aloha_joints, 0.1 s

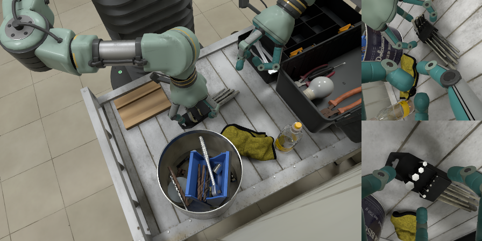R joints 81 17 -92 81 -127 94 118, 556 -34 39, 6 8 -100, -16 98 7, 76, tips 0 -46 147, 40 23 146, -40 23 147. L joints 46 28 -25 93 -132 108 168, 548 106 130, 10 -74 -66, -94 15 -32, 9, tips 0 0 147, 16 -10 108, -16 -10 109. Torso joints 206. Base. Camera 858 -147 643, -43 9 -90, 44 89 -12
[0.806, 0.493, -0.437, 1.628, -2.296, 1.894, 2.926, 0.07, 0.000, 0.000, 0.147, 0.016, -0.010, 0.108, -0.016, -0.010, 0.109, 1.419, 0.288, -1.599, 1.416, -2.220, 1.649, 2.053, 0.54, 0.000, -0.046, 0.147, 0.040, 0.023, 0.146, -0.040, 0.023, 0.147, 0.206, 0.000, 0.000, 0.000]

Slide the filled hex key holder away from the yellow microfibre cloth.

[0.806, 0.493, -0.437, 1.627, -2.296, 1.894, 2.925, 0.07, 0.000, 0.000, 0.146, 0.016, -0.010, 0.108, -0.016, -0.010, 0.109, 1.400, 0.284, -1.602, 1.404, -2.229, 1.632, 2.056, 0.54, 0.000, -0.046, 0.147, 0.040, 0.023, 0.146, -0.040, 0.023, 0.146, 0.206, 0.000, 0.000, 0.000]
